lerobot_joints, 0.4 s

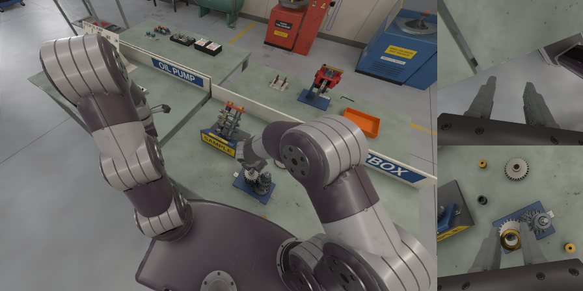R joints -43 6 47 101 -58 31 -55, 378 -23 1040, 39 -22 -89, -50 -87 0, 32. L joints 40 22 -2 125 -1 36 94, 312 402 1102, -1 0 -100, -73 -68 1, 44. Torso joints 820. Base. Camera 8 24 1683, 52 17 -83, 31 -95 0
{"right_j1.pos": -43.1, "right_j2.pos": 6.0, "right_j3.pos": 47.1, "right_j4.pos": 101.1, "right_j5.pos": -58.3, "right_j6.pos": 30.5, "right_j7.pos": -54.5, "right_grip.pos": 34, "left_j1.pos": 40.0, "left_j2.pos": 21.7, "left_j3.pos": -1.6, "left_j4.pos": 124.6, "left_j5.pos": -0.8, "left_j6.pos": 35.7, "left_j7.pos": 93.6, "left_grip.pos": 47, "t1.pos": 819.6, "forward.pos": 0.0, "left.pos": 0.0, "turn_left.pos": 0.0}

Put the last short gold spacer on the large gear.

{"right_j1.pos": -42.9, "right_j2.pos": 7.2, "right_j3.pos": 48.4, "right_j4.pos": 99.4, "right_j5.pos": -60.0, "right_j6.pos": 30.0, "right_j7.pos": -52.9, "right_grip.pos": 0, "left_j1.pos": 39.9, "left_j2.pos": 21.7, "left_j3.pos": -1.6, "left_j4.pos": 124.7, "left_j5.pos": -0.8, "left_j6.pos": 35.7, "left_j7.pos": 93.6, "left_grip.pos": 47, "t1.pos": 819.6, "forward.pos": 0.0, "left.pos": 0.0, "turn_left.pos": 0.0}
